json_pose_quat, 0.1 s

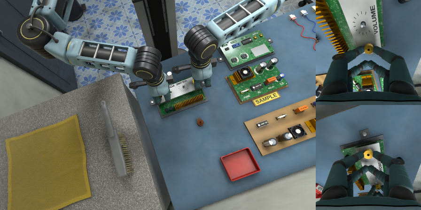R 467 -56 52, 0 8 -100, -100 10 1, 15, tips 18 -16 130, 19 16 131, -19 5 127, -19 -6 127. L 446 91 51, 0 8 -100, -100 9 1, 15, tips 19 16 130, 19 -15 131, -19 -6 127, -19 5 127. Base. Camera 731 -40 660, -35 -7 -93, 19 97 -14
{"right": {"position": [0.467, -0.056, 0.052], "rotation": [0.029, -0.671, 0.740, 0.030], "gripper": 0.015, "thumb": [0.018, -0.016, 0.130], "index": [0.019, 0.016, 0.131], "middle": [-0.019, 0.005, 0.127], "ring": [-0.019, -0.006, 0.127]}, "left": {"position": [0.446, 0.091, 0.051], "rotation": [0.028, -0.674, 0.737, 0.030], "gripper": 0.015, "thumb": [0.019, 0.016, 0.130], "index": [0.019, -0.015, 0.131], "middle": [-0.019, -0.006, 0.127], "ring": [-0.019, 0.005, 0.127]}, "base": [0.000, 0.000, 0.000]}

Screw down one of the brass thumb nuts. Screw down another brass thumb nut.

{"right": {"position": [0.475, -0.059, 0.052], "rotation": [0.034, -0.483, 0.875, 0.023], "gripper": 0.001, "thumb": [0.018, -0.004, 0.125], "index": [0.019, -0.005, 0.122], "middle": [-0.019, -0.005, 0.122], "ring": [-0.019, 0.004, 0.123]}, "left": {"position": [0.454, 0.089, 0.052], "rotation": [0.033, -0.486, 0.873, 0.022], "gripper": 0.000, "thumb": [0.019, 0.005, 0.126], "index": [0.019, 0.006, 0.121], "middle": [-0.019, 0.003, 0.123], "ring": [-0.019, -0.004, 0.122]}}
